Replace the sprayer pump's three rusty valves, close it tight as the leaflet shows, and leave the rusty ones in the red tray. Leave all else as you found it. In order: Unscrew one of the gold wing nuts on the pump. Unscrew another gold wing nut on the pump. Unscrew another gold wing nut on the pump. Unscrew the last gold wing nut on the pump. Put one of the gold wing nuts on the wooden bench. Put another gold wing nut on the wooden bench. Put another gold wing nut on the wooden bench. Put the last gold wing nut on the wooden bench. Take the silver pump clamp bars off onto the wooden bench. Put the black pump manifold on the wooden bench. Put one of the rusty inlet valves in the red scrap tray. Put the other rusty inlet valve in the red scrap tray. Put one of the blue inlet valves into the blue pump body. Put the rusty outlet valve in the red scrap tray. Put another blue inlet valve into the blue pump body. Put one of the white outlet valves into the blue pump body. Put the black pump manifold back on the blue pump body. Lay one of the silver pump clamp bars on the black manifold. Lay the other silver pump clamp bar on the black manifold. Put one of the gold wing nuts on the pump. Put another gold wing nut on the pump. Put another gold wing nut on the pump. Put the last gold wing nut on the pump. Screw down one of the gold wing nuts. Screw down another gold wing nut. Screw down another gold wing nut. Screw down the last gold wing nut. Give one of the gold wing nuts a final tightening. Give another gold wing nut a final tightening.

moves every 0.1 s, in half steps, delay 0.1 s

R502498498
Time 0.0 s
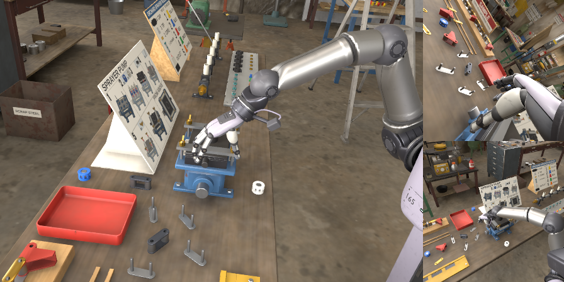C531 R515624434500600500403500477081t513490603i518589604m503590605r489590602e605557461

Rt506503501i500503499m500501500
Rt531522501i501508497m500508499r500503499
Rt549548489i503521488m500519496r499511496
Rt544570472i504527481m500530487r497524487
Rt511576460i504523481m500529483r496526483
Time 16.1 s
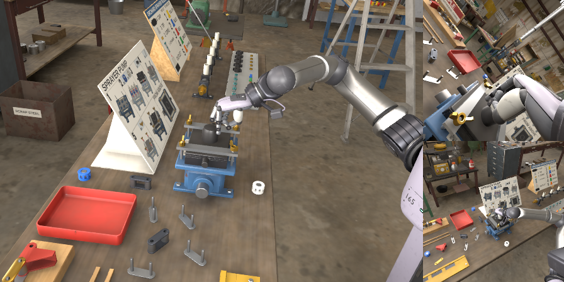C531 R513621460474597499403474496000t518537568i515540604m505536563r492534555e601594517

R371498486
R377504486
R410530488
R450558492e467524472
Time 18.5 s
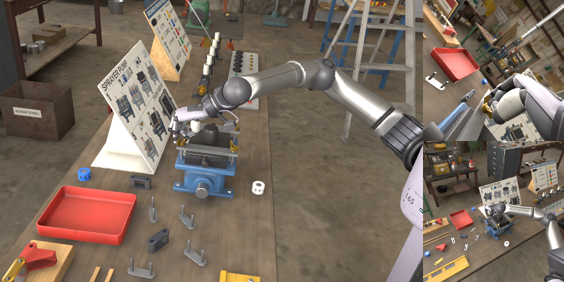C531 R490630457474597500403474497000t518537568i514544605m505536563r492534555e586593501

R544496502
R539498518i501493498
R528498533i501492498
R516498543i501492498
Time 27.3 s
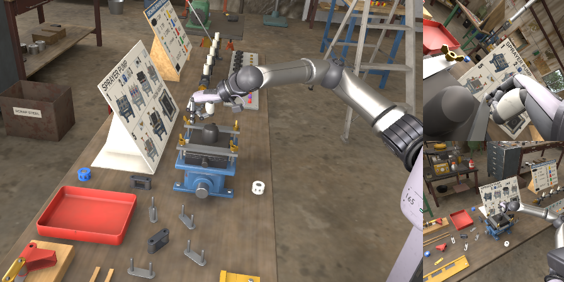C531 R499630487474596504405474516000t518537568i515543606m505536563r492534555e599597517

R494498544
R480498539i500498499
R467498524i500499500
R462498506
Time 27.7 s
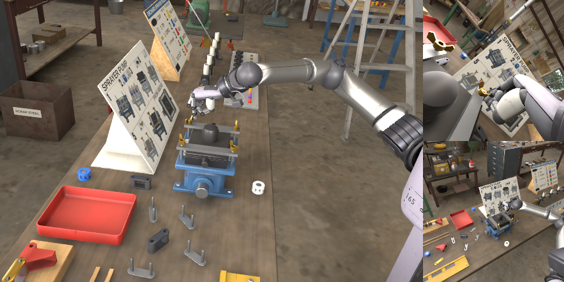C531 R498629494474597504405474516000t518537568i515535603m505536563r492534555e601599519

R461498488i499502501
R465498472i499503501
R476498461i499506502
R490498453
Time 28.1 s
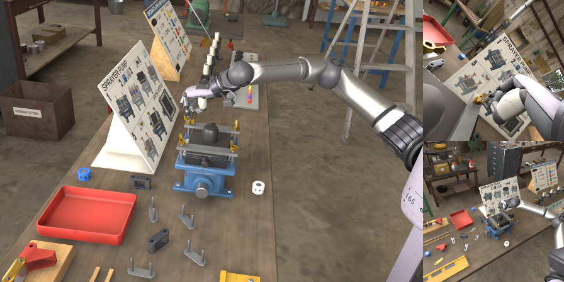C531 R493629493475597504405474516000t518537568i515536603m505536563r492534555e597597515

R506498452i498506502e492498492
R520498455i499504501
R534496468i499503501
R541496484
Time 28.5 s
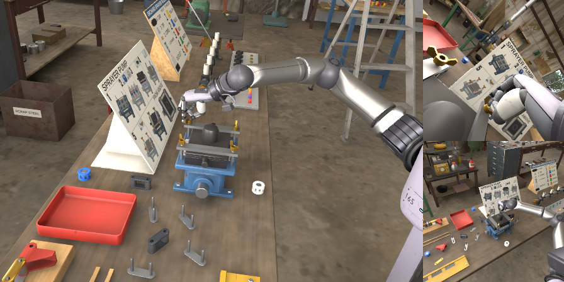C531 R493630487474597505405474516000t518537568i514544606m505536563r492534555e595595513

R542496504i499500500
R539496520
R528496533i500496499
R516498545
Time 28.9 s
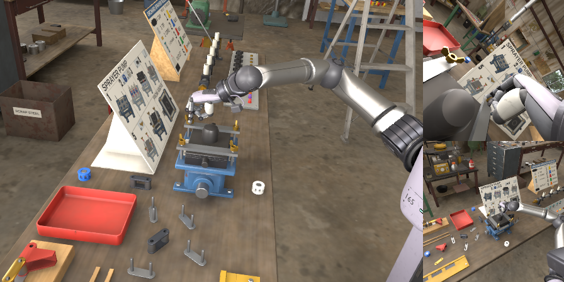C531 R499629486474596504405474515000t518537568i513546606m505536563r492534555e599597517

R500498550i500495499
R486500545i501495498
R473500531i500497499
R463500514i500498499
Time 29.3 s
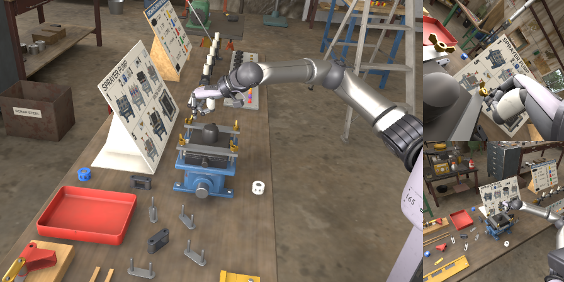C531 R499629494474597504405474516000t518537568i515537603m505536563r492534555e601598519

R460498494
R463498478i499502501
R472498465i499504502
R484498455i499505502
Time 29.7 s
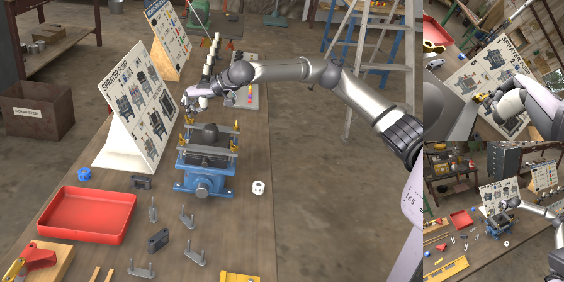C531 R493629494475597504405474516000t518537568i515534602m505536563r492534555e598597516

R500498452i499505502
R514498453
R528498463i499504501
R539498476
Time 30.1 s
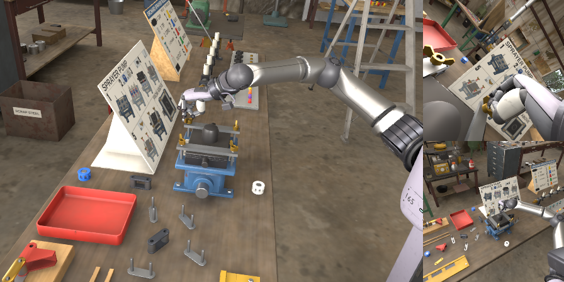C531 R493629487474597504405474516000t518537568i514542605m505536563r492534555e595595513

R542496496e525516529
R539496514
R529496529
R518496537i500499500
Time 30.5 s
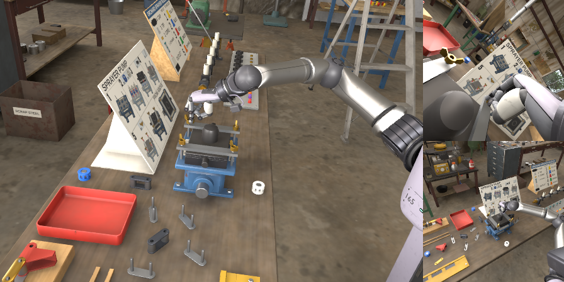C531 R498629486474597504405474516000t518537568i514542605m505536563r492534555e598596516

R511496531
hold
hold
hold
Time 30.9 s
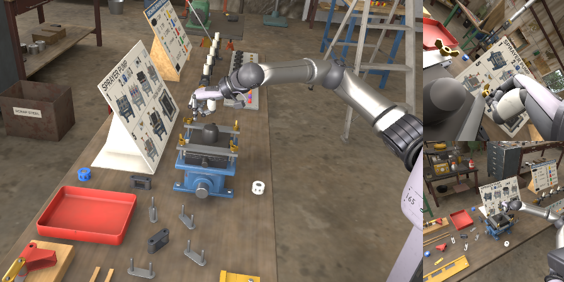C531 R500629491474597504405474515000t518537568i515539604m505536563r492534555e601598519

hold
hold
R495500514i499502501
R489500526
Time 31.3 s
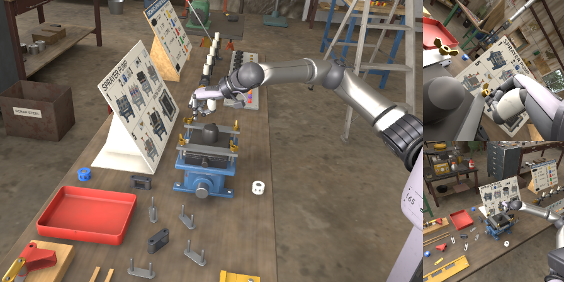C531 R500629491474597504405474516000t518537568i515539604m505536563r492534555e601598519

R477500527i499503501
R467498521
R462498502
R463498486i499505502
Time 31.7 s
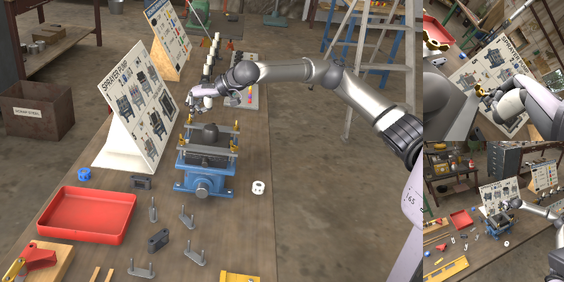C531 R497629495475597504405474516000t518537568i515538604m505536563r492534555e600598518

R469498471
R480498459i499505501
R494498452
R508498452
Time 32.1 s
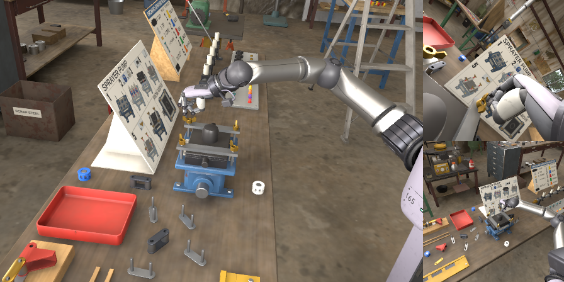C531 R492629491475597504405474516000t518537568i514540604m505536563r492534555e596596514

R524498459i499505501
R535498472i499503501
R543496490
R544496508
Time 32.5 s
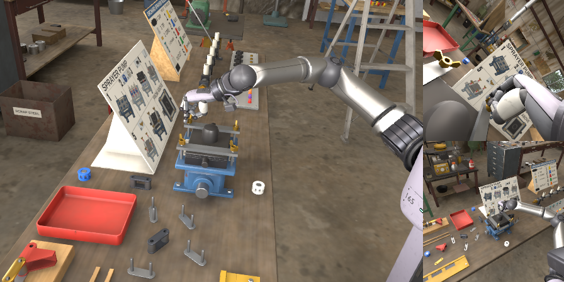C531 R495629486474597504405474516000t518537568i514544606m505536563r492534555e596595514

R535496524i500499500
R526498537
R512498545i500498499
R498498548i500497499
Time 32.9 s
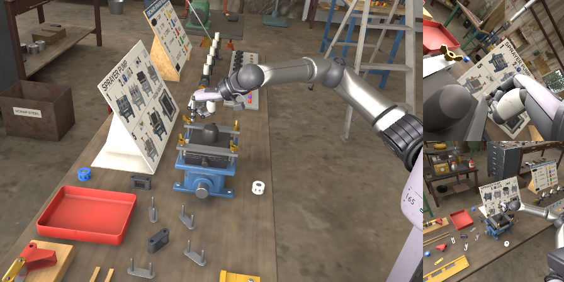C531 R500629488474596504405474515000t518537568i514544606m505536563r492534555e600596518

R482498541i500496499
R469498529
R462498508
R458498490i499503501
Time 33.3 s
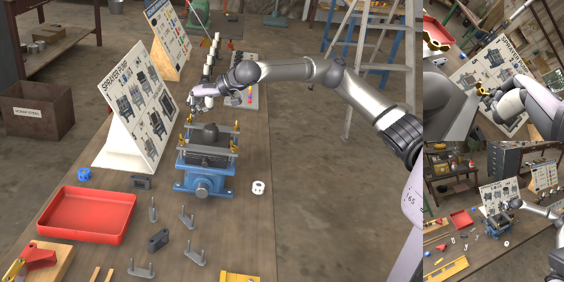C531 R497629495475597504405474516000t518537568i515537603m505536563r492534555e601597518

R465498474e469492471
R474498463i499505502
R488498455
R502498452i499506502
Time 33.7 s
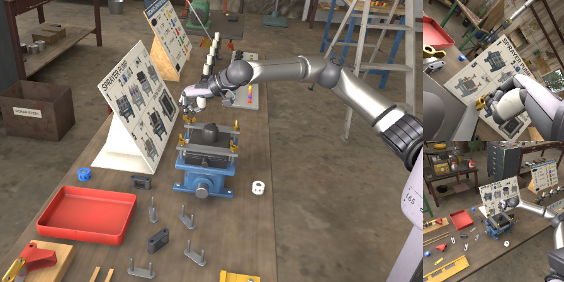C531 R492628492475597504405474516000t518537568i515538604m505536563r492534555e596596514

R518498455
R532498465
R541498482
R544498500
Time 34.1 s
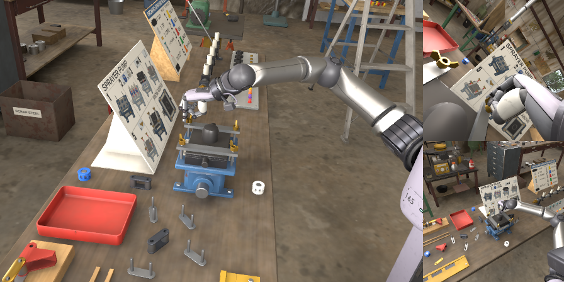C531 R494629486474597505405474516000t518537568i514544606m505536563r492534555e596595513

R539498518i500497499
R530498533i500498499
R514498541i500498499
R500498542
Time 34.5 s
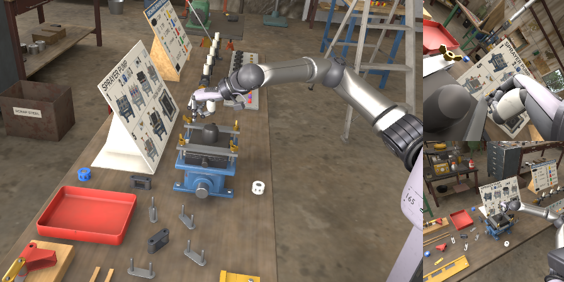C531 R500628489474596504405474516000t518537568i515540604m505536563r492534555e600596518

R482498535
R473498525i500501500
R475498515
Ri500501500
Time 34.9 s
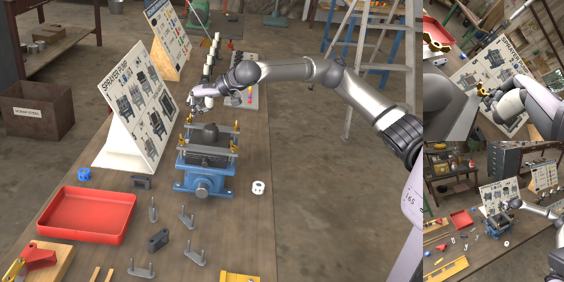C531 R497628494475597504405474516000t518537568i515538604m505536563r492534555e601597518

Ri500501500
hold
R502498498i500501500
hold
R502496498
R508480496i500501500
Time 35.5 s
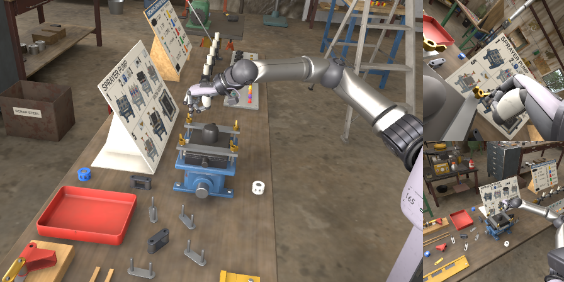C531 R496628495474597504405474516000t518537568i515537604m505536563r492534555e600597517

R518462493
R543456484
R571458473500502500500e537514530
R598474464
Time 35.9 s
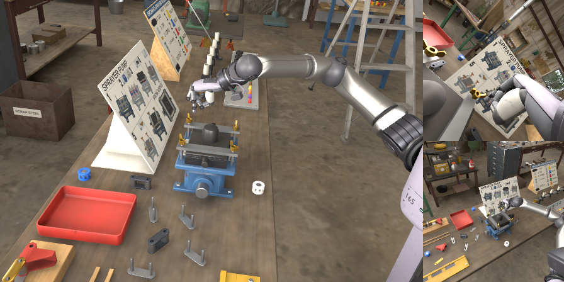C531 R499624494474597504405474516000t518537568i515537604m505536563r492534555e601596518

R616484457
R626492452500502500500
R624502452
R594530464500502500500
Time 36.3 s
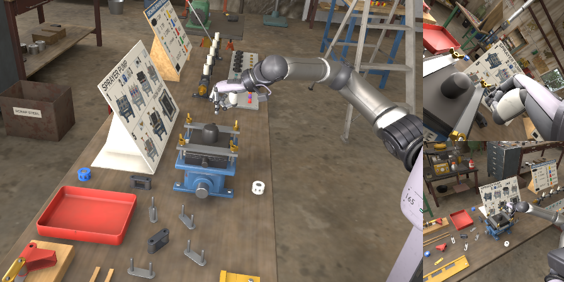C531 R517621487474596505405474517000t518537568i515537604m505536563r492534555e609601525

R557558477
R535558482
R529538479
R535516484
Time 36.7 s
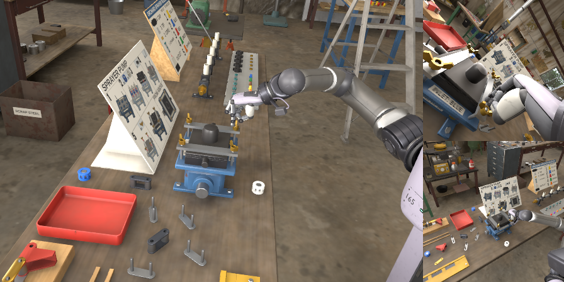C531 R527628484474596505405474518000t518537568i515537604m505536563r492534555e614608529

R540504492
R542500508i499500500
R535498524
R522498537i499501500
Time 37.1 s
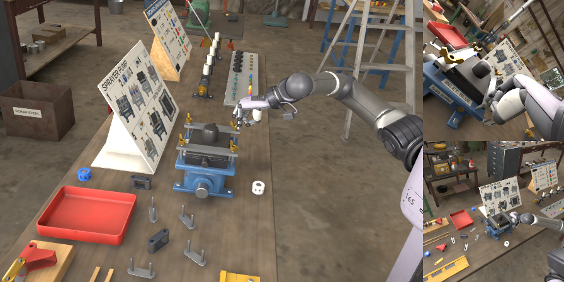C531 R532630483474596505405474518000t518537568i515539604m505536563r492534555e616612530

R510498543i500501500
R494498542
R480498537
R467500522i499505502
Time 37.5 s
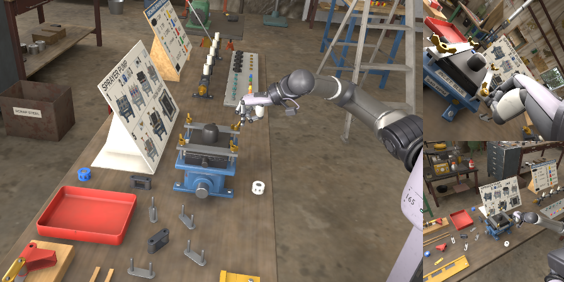C531 R533629489474596504405474517000t518537568i515537604m505536563r492534555e620618531

R460500506
R461500488
R465500474i499504501
R476498463i499505501
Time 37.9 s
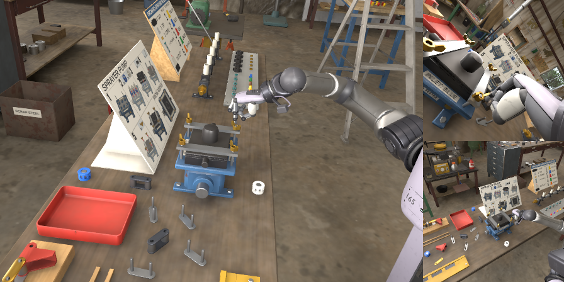C531 R528629491474597505405474518000t518537568i515538604m505536563r492534555e618616531

R488498453
R504498452
R518498457i499505502
R531498469i499504501
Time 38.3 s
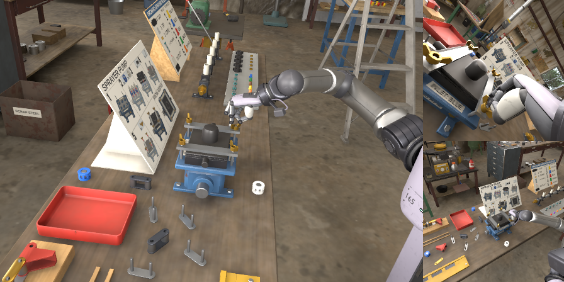C531 R526629485474597505405474518000t518537568i514541605m505536563r492534555e615610529

R541498484
R542498504i499501500
R539498518i500498499
R528498533i500496499
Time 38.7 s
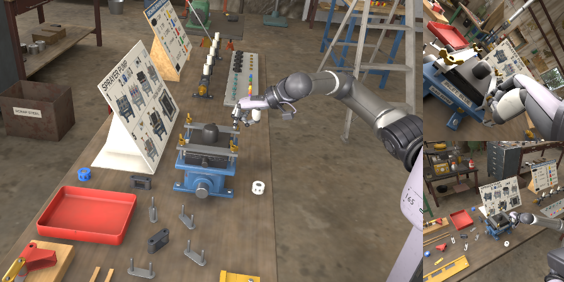C531 R531629483474596505405474517000t518537568i513548607m505536563r492534555e616611530

R516498545i500495499
R500498550i500496499
R484498545i500497499
R471498531i500498499
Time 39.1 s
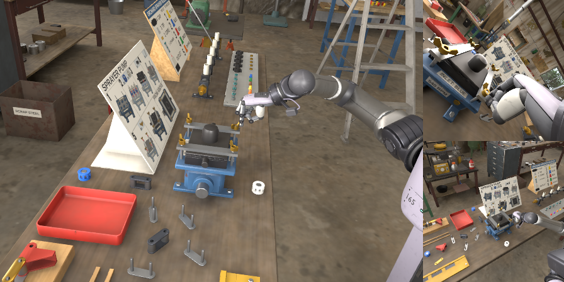C531 R534629489474596504405474517000t518537568i514540605m505536563r492534555e620618531

R461498512
R460500494
R463500480
R472500467
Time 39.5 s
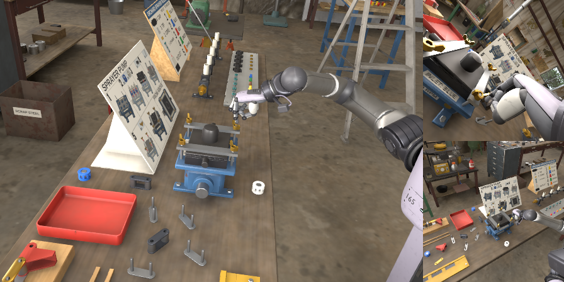C531 R529629491474597505405474518000t518537568i515537603m505536563r492534555e618616531

R482500459i499504502
R490498465
hold
hold
